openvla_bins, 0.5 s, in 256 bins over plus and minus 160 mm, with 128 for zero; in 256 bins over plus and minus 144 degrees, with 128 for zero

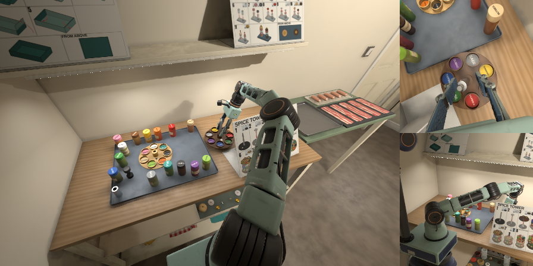R 129 -18 940, -33 74 58, -21 -66 72, 54. Base. Head -20 43. Camera 1576, 0 -73 -68

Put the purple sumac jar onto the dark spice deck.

124 71 67 129 131 125 100 128 128 128 128 128
